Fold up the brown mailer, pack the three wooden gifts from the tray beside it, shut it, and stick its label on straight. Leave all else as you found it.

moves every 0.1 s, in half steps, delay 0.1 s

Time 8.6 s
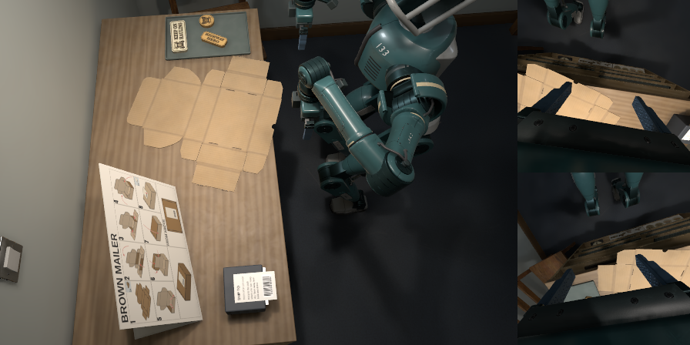C566 R533755494500600500502500400110e544710566 L533753411499600500504500400110e575711349

hold
R500494500 L500494500
R500480500e500482500 L500480500e500482500
R500466500e500464500 L500466500e500464500
R500460500e500458500 L500460500e500456500
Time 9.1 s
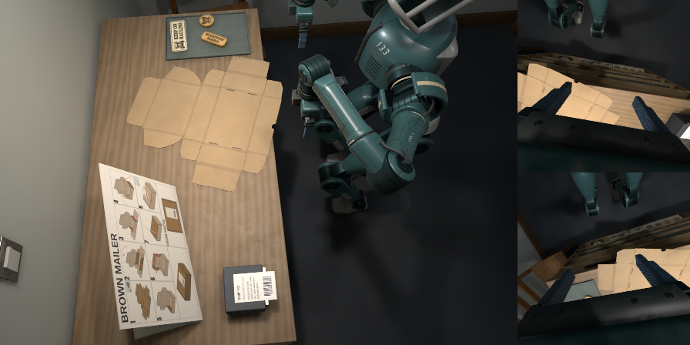C566 R533752494500600500502500400110e544709566 L533749410499600500504500400110e575710349

R500468500e500464500 L500468500e500464500
R500480500e500478500 L500480500e500478500
hold
hold
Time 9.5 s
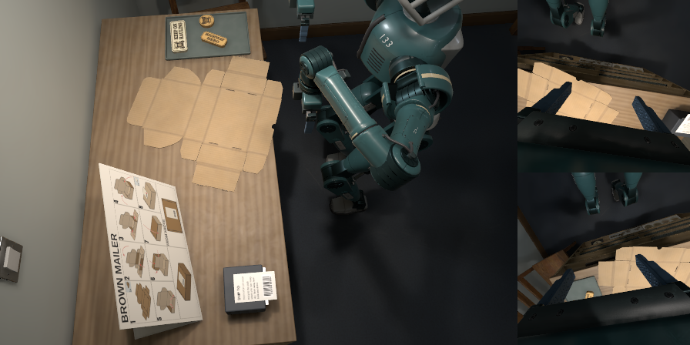C566 R533746494500600500502500400110e544701566 L533743410499600500504500400110e575702349

hold
hold
hold
B501505502
B504513506
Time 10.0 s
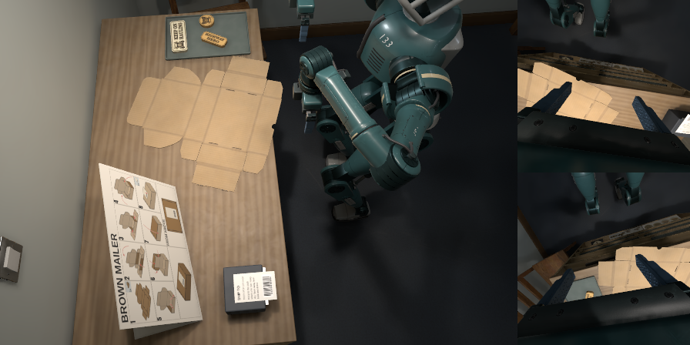C566 R533746494500600500502500400110e544701566 L533743410499600500504500400110e575702349

B506521510
B508526512
B508528512
B507525511
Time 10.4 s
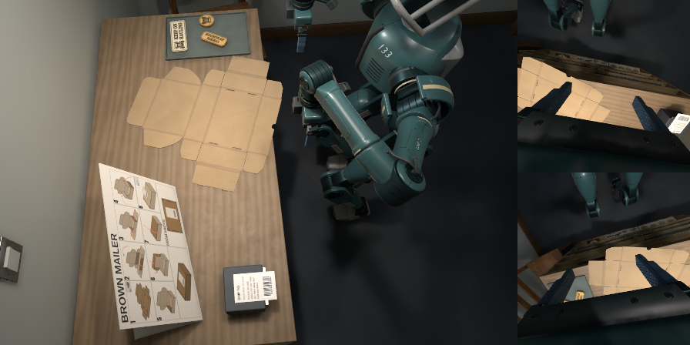C566 R530746481500600500505500400110e540701556 L532744398499600500507500400110e577702340

B505519509
B503510505
hold
hold
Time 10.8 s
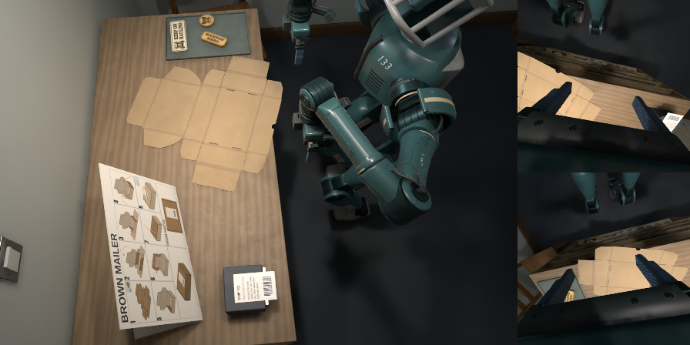C566 R528746472500600501508501400110e535701545 L532744389499600500509500400110e578702330

hold
hold
hold
hold
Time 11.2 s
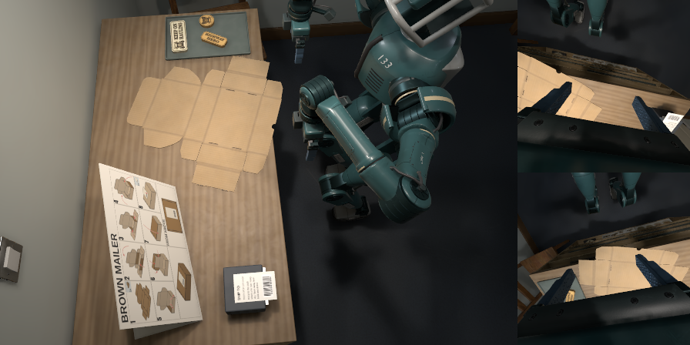C566 R528746473500600500508500400110e535701546 L532743389499600500509500400110e578702331

E499501
E489512
E475526
E470531
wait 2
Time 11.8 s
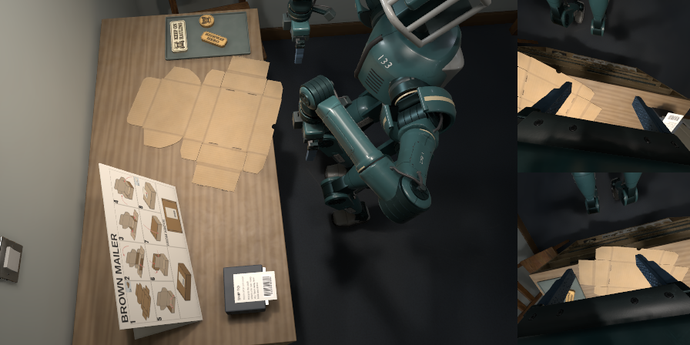C566 R528746473500600500508500400110e535701546 L532743389499600500509500400110e578702331

hold
hold
hold
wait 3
R504500496498502498500
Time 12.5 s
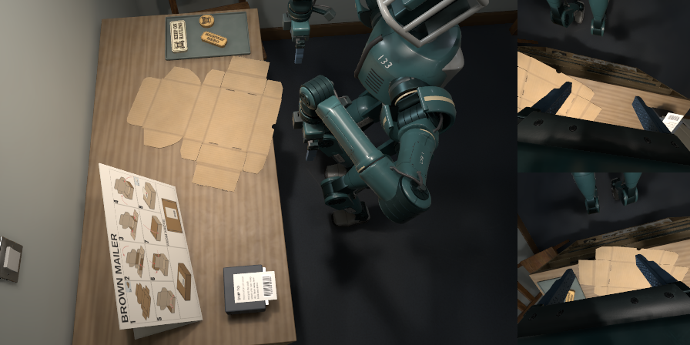C566 R528746473500600500508500400110e535701546 L532743389499600500509500400110e578702331

R511502491493504493500
R520504482487508487500
R529502472484512481500
R539498463478518474500
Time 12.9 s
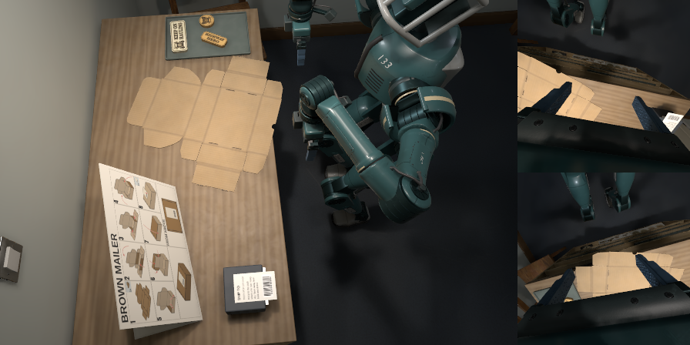C566 R532746470507600493503493400110e535703546 L532743389499600500509500400110e578702331

R546492458473522468500
R552484452469528459500
R559472447468532449500
R559458445469536439500e495544516
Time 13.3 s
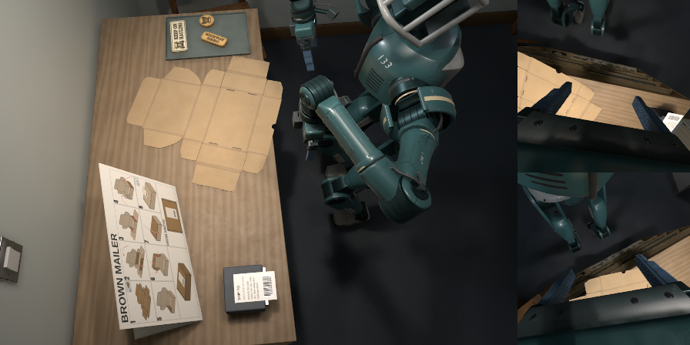C566 R542744459530590469479475406110e534708548 L532743389499600500509500400110e578702331

R555440447470542431500e496554520
R545420450471544421500e498556518
R532400455474546409500e502556520
R511386465477546398500e508558525
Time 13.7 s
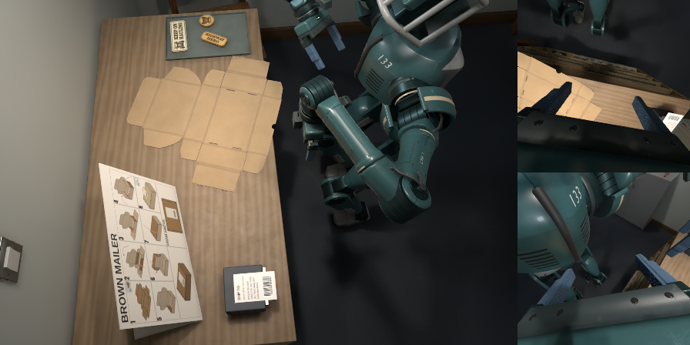C566 R554729447556555438437479425110e533718552 L532744389499600500509500400110e578702331

R484380477480544388500e512558525
R453376490485542378500e516560525
R423384505487536372500e518564524
R396400519488532364500e524564526
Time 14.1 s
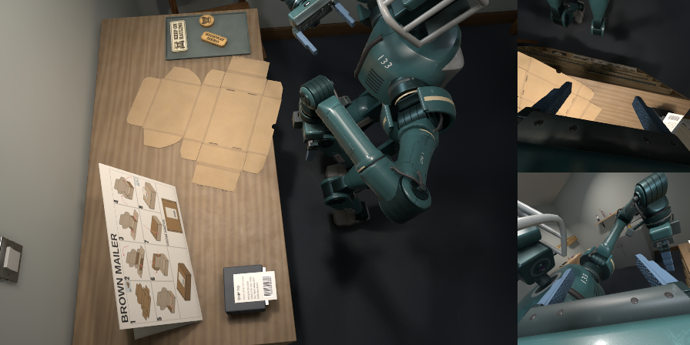C566 R548703443552495414421537451110e536731557 L532744389499600500509500400110e578702331

R373424529490528361500e526556524
R363456534490522365500
R361488534489520373500
R366514534490520383500
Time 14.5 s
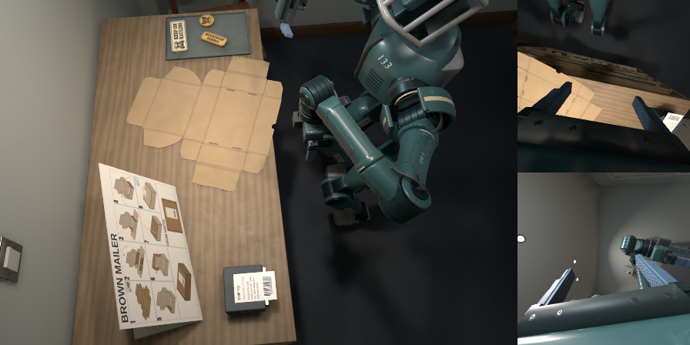C566 R520689449505457410482588457110e541742562 L532744389499600500509500400110e578702331

R379538534490520389500
R390560537489520391500
R404578538489520395500e517522510
R420592541489520401500e517516510
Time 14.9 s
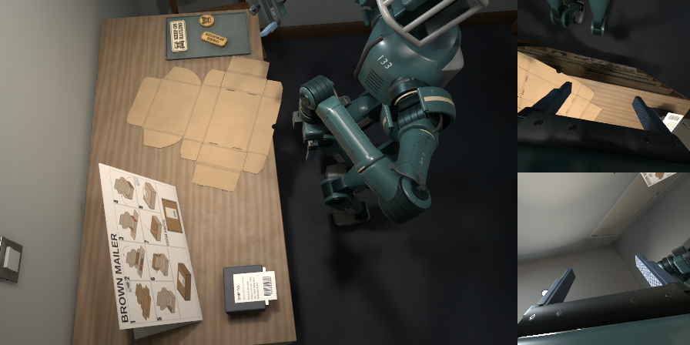C566 R495699457456468416547571448110e545749565 L532743389499600500509500400110e578702331

R438602543488522405500e517518510
R454612544490522405500e515516507
R474612544492524411500e514516505
R490614543493524415500e514516505
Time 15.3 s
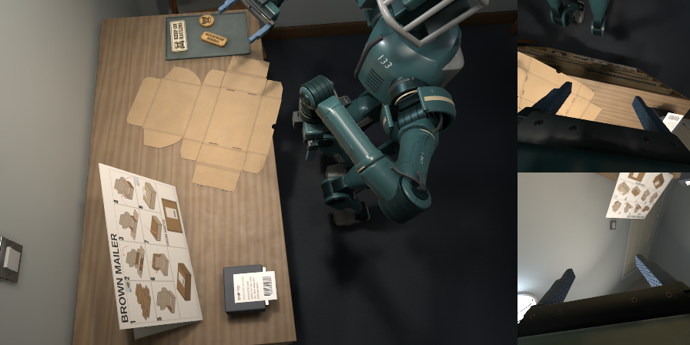C566 R483722467431504428571520433110e549752567 L532744389499600500509500400110e578702331

R504610545495524419500e513510507
R518606544496526425500e513508507
R528596543500526432500e513508509
R535586541501524440500e512508505
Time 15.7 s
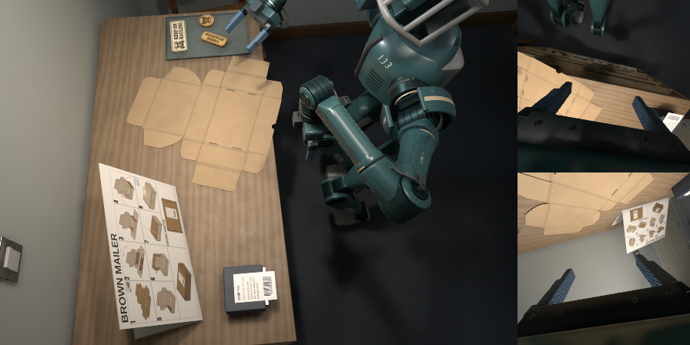C566 R485746477432543441555478420110e552755569 L532744389499600500509500400110e578702331

R539576540503522446500e512506505
R541566536504520450500e508508503
R539554532506518458500e506506501
R538546529505516464500e508504503
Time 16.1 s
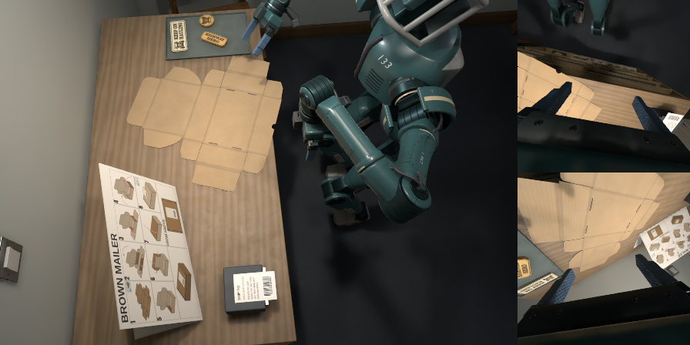C566 R494761485445569453528463412110e555757570 L532744389499600500509500400110e578702331

R534536525505514470500e506504503
R528526521506510476500e502504500
R521518514506508482500e500502500
R513512509503506488500e502502502
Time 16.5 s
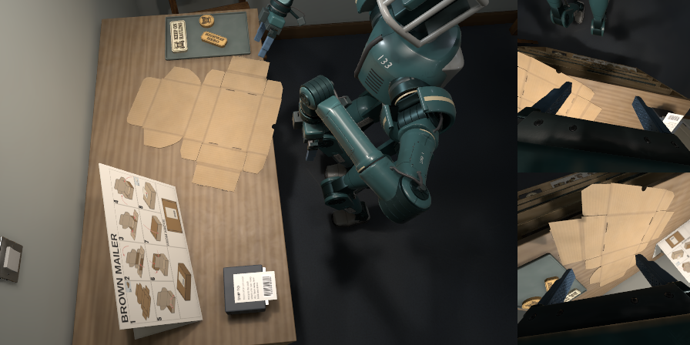C566 R501769491457581461511462408110e557758571 L532743389499600500509500400110e578702331

R508508505
hold
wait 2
L500500502
L501502508504498498500
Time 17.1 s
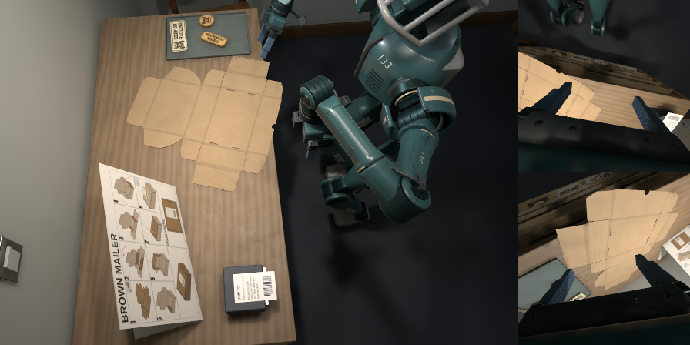C566 R502770492459583463508463408110e557758571 L532743389499600500509500400110e578702331

L502504518512494497500
L505504531518492496500
L508504541525490494500
L510504551531486493500
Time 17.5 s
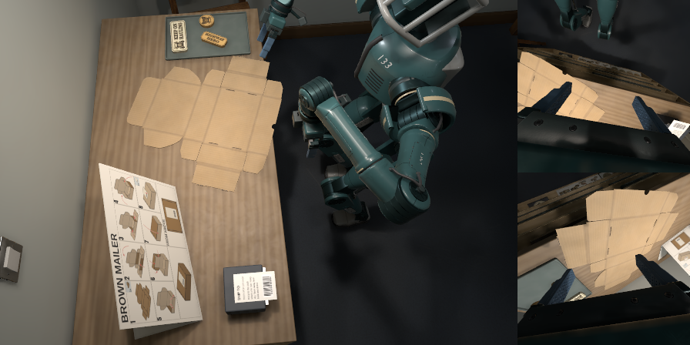C566 R502770492459583463508463408110e557758571 L533744393501600508513508401110e578703330

L511498561537480489500
L512492569542476484500
L511482575548472480500
L511470579552468474500
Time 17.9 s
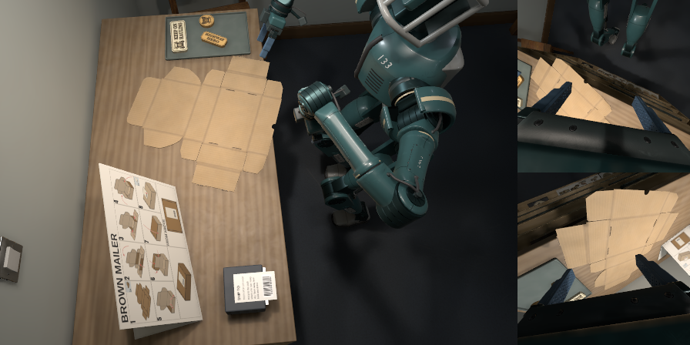C566 R502770492459583463508463408110e557758571 L535744407506594535528532409110e577707329

L507458579555464469500
L501444576560458461500
L492432568562454453500e505538488
L481420557565452445500e505540488
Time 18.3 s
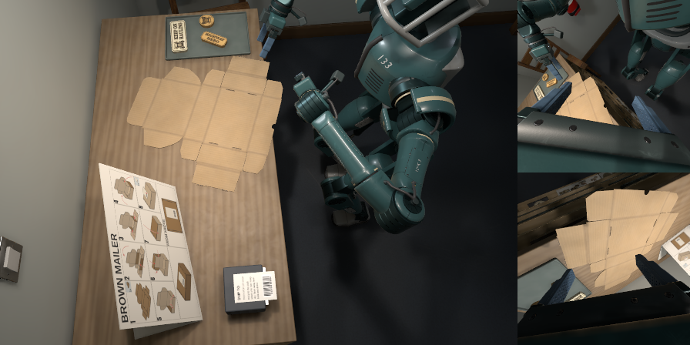C566 R502770492459583463508463408110e557758571 L536735424510569572560553440110e578712327

L468412541566450439500e509538489
L452408524564448431500e511536489
L435410504567448422500
L423420483568450416500
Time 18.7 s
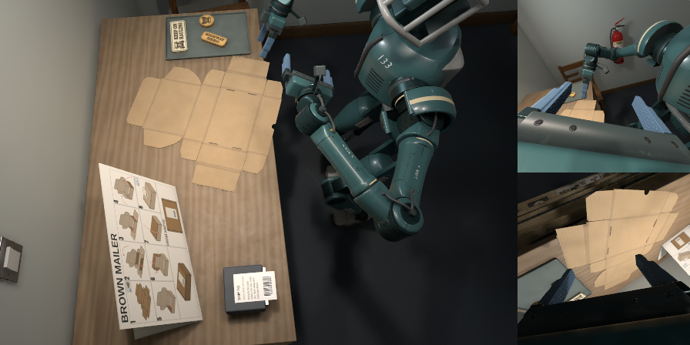C566 R502770492459583463508463408110e557758571 L529716433498523597594532494110e579720324

L415434466568452408500
L408452456571456400500e509534493
L404474447574460394500
L407498442576466392500
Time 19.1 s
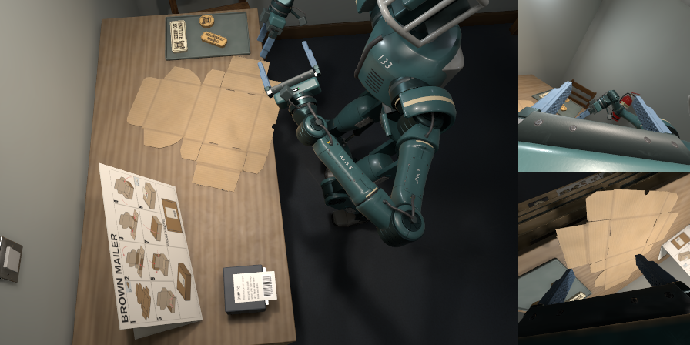C566 R502770492459583463508463408110e557758571 L511701427463485592586457527110e582726323

L415522440578470392500
L425546441578470392500e494530503
L437566442578470394500e496522504
L452580448577470398500e496522504
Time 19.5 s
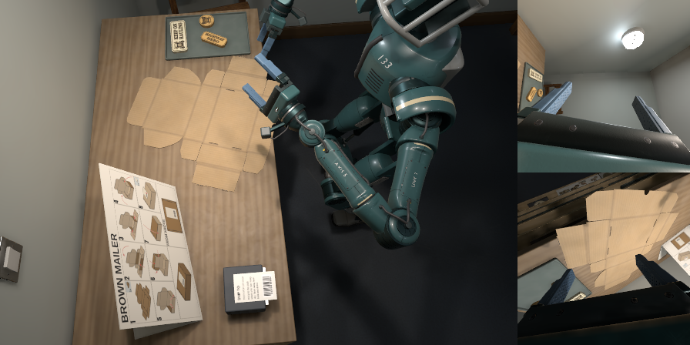C566 R502770492459583463508463408110e557758571 L492706414428483567518402495110e582732323

L468590457575470404500e494524503
L483598464568470410500e496524502
L498598472561470417500e496524504
R500498500 L512596477557468421500e498522502
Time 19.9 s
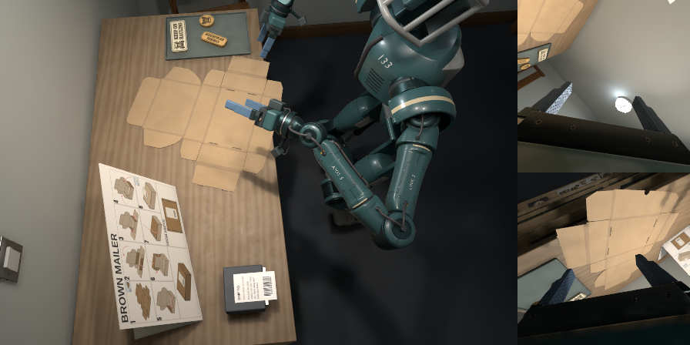C566 R502770492459583463508463408110e557758571 L485725404412513546459431440110e581737323

L524594482553466424500e498520502
L533588487546466430500e495520506
L539582489540466433500e495520506
L545574490533468439500e497520506
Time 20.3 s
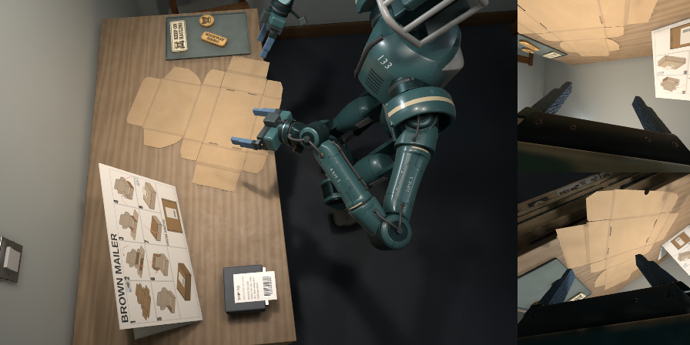C566 R502770492459583463508463408110e557758571 L490746400419546536455491411110e580742324

L547568492527468444500e498518504
L547558492522472450500e500512502
L547548494518474455500e500512502
L543538496513478463500e500512502
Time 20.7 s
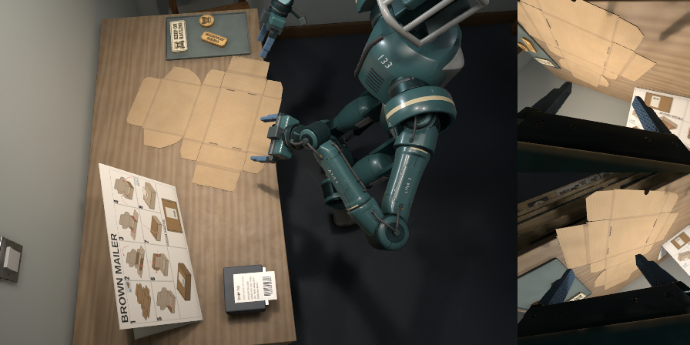C566 R502770492459583463508463408110e557758571 L500761398436570532481526405110e580746325

L536530497511482469500e500510502
L528524496508484475500e500508502
L522518498504488482500e500504500
L514510499503494488500e500502500
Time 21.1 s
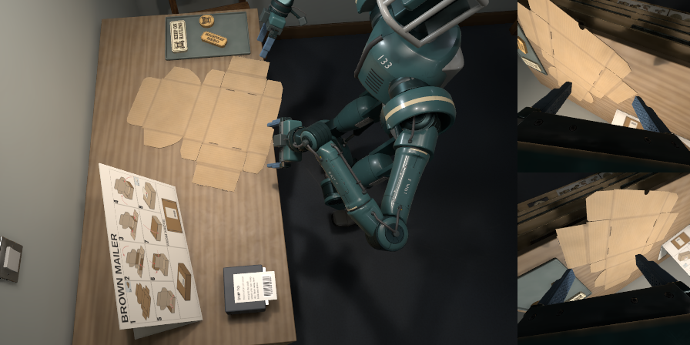C566 R502770492459583463508463408110e557758571 L508768397450581530503537407110e581748325

L506504499e500504502
hold
hold
hold
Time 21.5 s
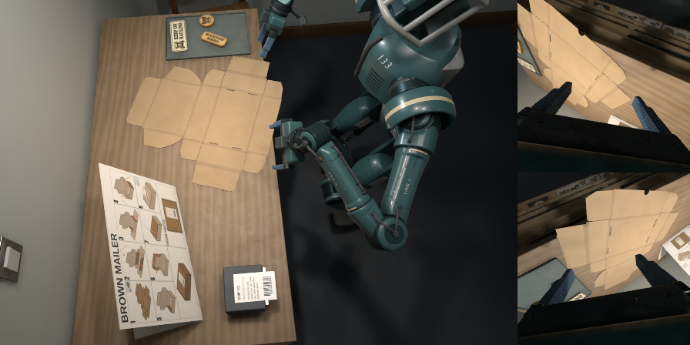C566 R502770492459583463508463408110e557758571 L510770397454583530508538408110e581749325

R495506488500500498481 L483502507500500500481
R492510473500500498463 L465504513500500500461
R489514469 L457508514
R487514469500500500460 L457508514500500500460
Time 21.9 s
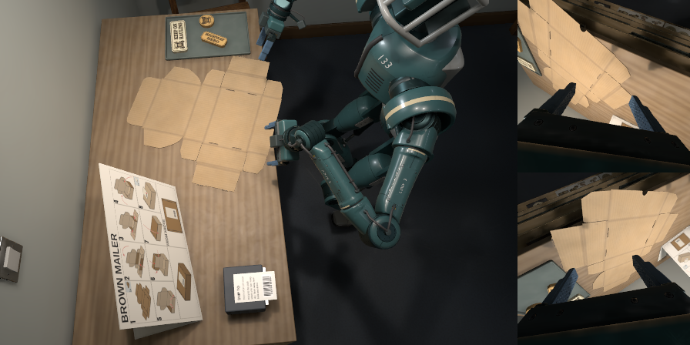C566 R501771488460583463508463408095e554759569 L505771399454583530508538408092e577750327

R487514469500500500464 L457508514500500500464
R487514471500500500460 L455512514500500502460
R484516473500500500463 L450516516500500502462
R483520470500500502460 L448518516500498500460
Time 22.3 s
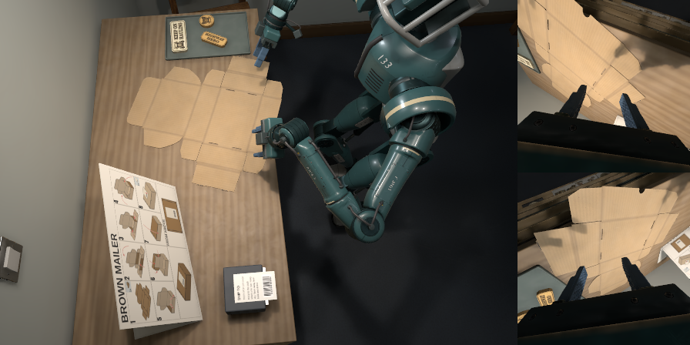C566 R498775482460584463508463408059e549763563 L495773402454583530507538408056e569754332

R478522472500500502463 L442524517500498500461
R476526472500500500460 L436532519500500502460
R468536475500500500463 L424542521500500502466
R459548482 L416550523
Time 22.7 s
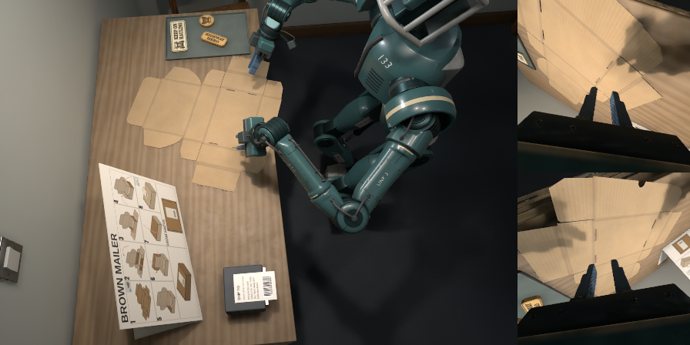C566 R492781475459583463508463407019e545767555 L480781407453583530508537408016e558758342

R446562497 L416562521
R439564509 L426564516e468514543
R461542509 L455542510
R488514503500502500500 L486512503
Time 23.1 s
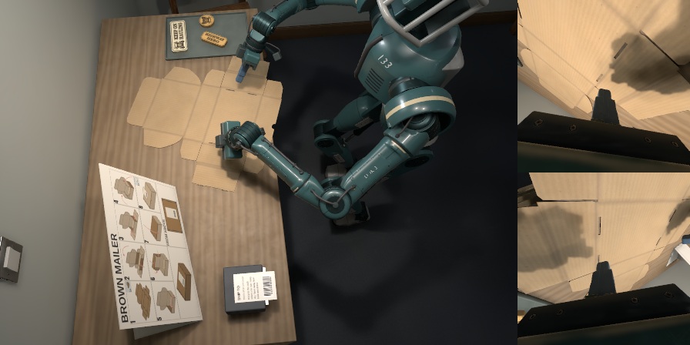C566 R481793475460584463508463408000e545770553 L465793410454584529508537407000e552761350

hold
hold
R501516506 L500518502
R505532512 L502534504
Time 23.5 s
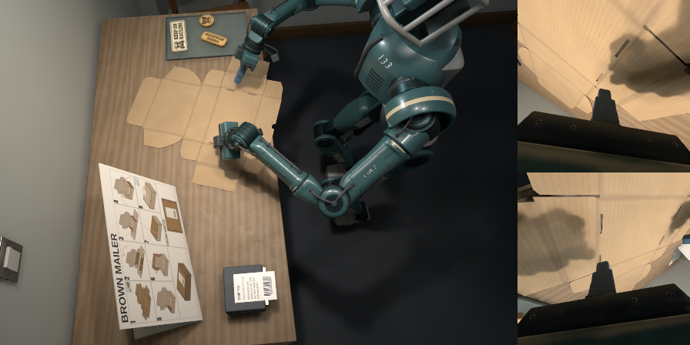C566 R481793475459583463508463407000e545771552 L465793410453583529508537407000e551762351

R503532508 L502534504
R502522504 L500526502
R500518500 L500520500
R500516500 L500516500
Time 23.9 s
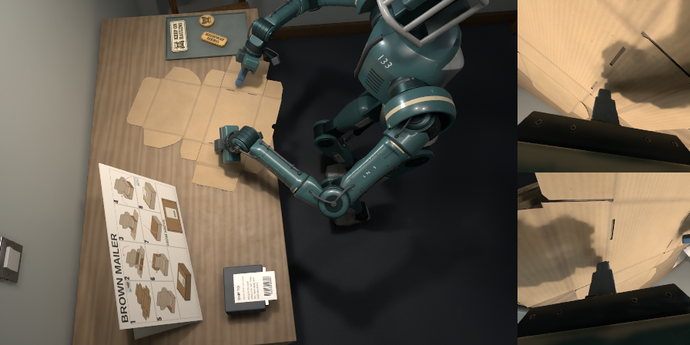C566 R481800477459583463508463408000e548773554 L465800411453583529508537407000e552764352

R500510500 L500510500
hold
hold
R500508500 L500506500
R500514500 L500512500
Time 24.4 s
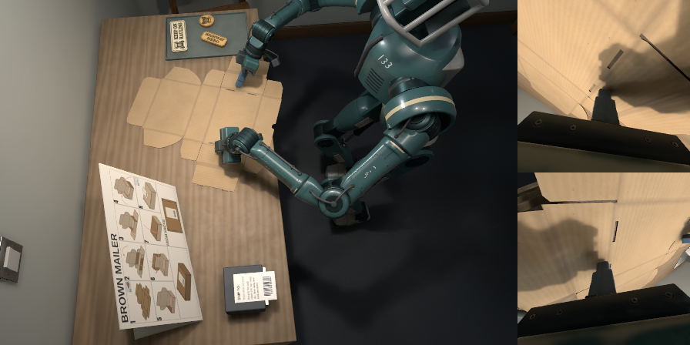C566 R481801476459583463508463408000e549773554 L465802411453583529508537407000e552765352

hold
L500510500500500498500
R500512500
hold
L502510498
R506512497 L519510494
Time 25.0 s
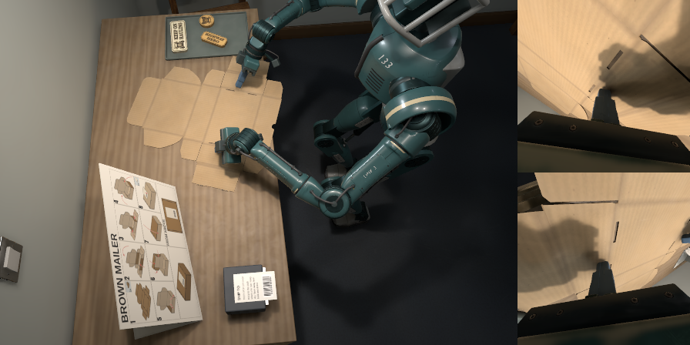C566 R481801476458583463508462408000e549774554 L465802411453583530508537408000e553766352

R513510493 L539510485
R521510490 L560512481
R527510488 L574514482
R531510491 L581514487
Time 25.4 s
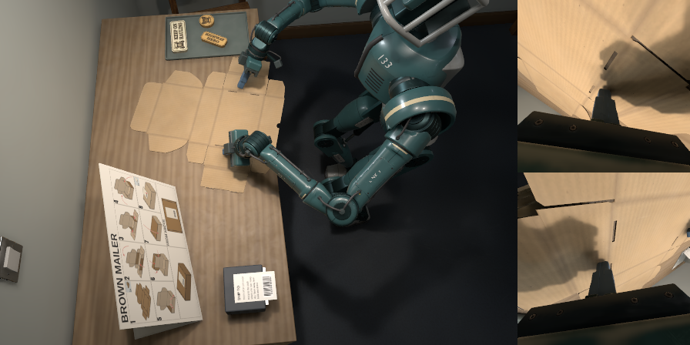C566 R484801475458583463508463408000e550774554 L473802409452582530507538408000e558766347

R531510493 L583514491
R529510494 L577512497
R530510497 L576512501e539492469
R528510498 L568512504
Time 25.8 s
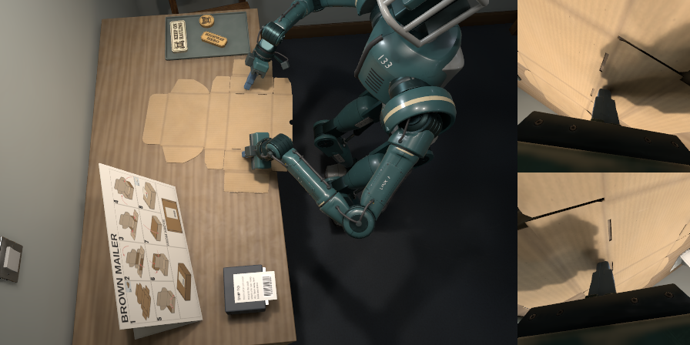C566 R490801474458583463508463408000e552775555 L490802407451582530508538408000e568767339

R518510500 L550512504
R510510499 L530512503
L514512501
hold
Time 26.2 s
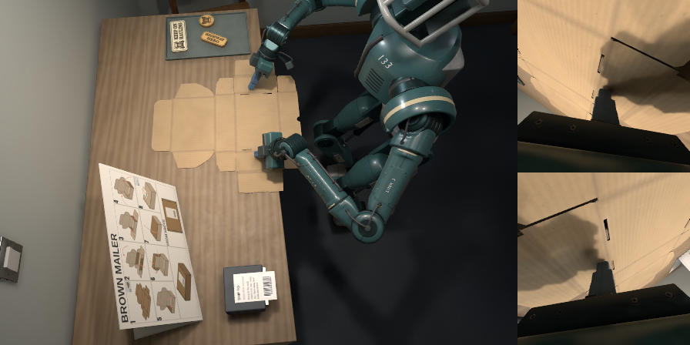C566 R493801474458583463508463408000e553775557 L498802407451582530508538408000e574765334

hold
R497478506500500498513 L525486512501506488510
R489450513498500496527 L546466524504510482512
R478446518495502493500 L557466537506512478500
R472462524489504491529 L566484546508516473509
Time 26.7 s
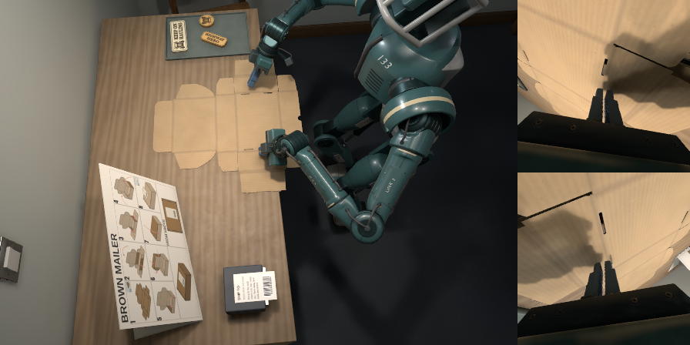C566 R492796476459583462507462408011e552773557 L502798409458585532507538408010e573764334

R464472527485504487500 L573494557511518471500
R457476530481506482525 L579498561508516473500
R455480530475506482500 L572510554506510482500
R453484528474506482520 L558524545
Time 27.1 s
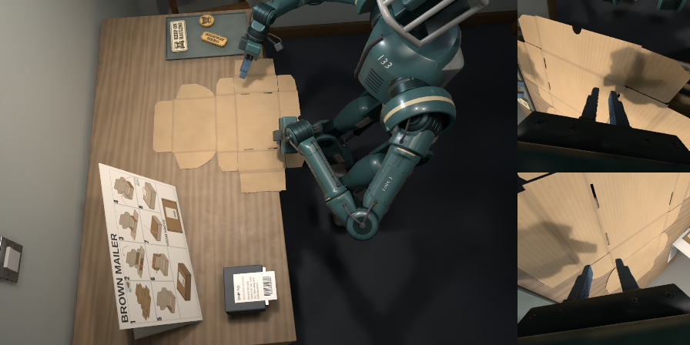C566 R483788482467582453498450413051e550769559 L520796423482589542504544410019e569766338

R450488526474506482500 L536532529500500498500
R446490521471506485518 L515532513
R445494513471504489500 L502532504
R445496505470502495517 L498532502
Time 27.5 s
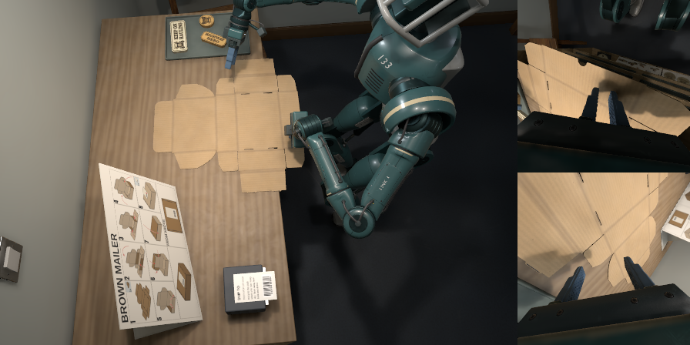C566 R473786487475575439489435425076e548769557 L527802428484589542505544410019e570769339

R444498497468500499500 L498522500
R447500489468500503513
R447500483468500503500
R450502480468500503509
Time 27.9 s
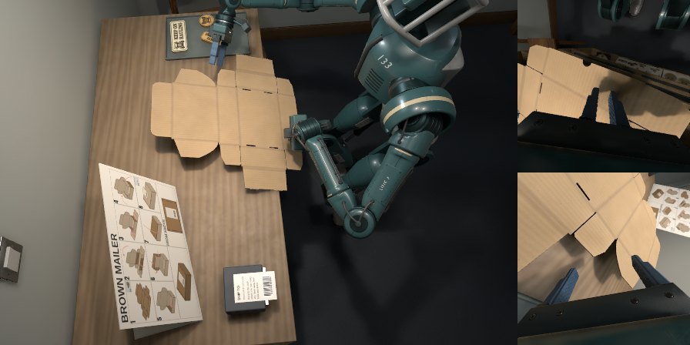C566 R461785486476559423488419443101e544772549 L527806428484589543504544410019e571771339

R452502472465500505500
R457502464465500505500
R470504449467498505500
R485504436469496507500
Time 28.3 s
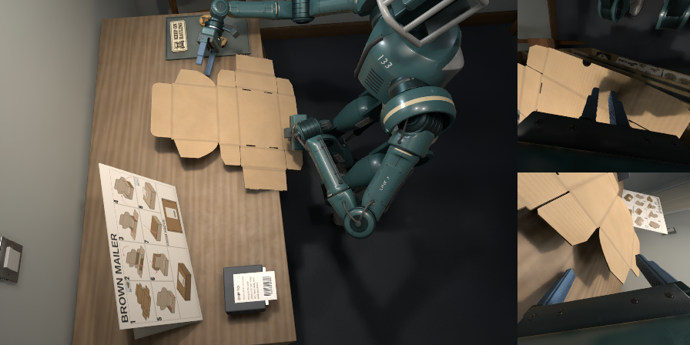C566 R450785480476536410491407465110e538774538 L527806428484589543504544410019e571771339

R492502431469498509500
R493502437469498507500
R495504461482498504500
R499502486
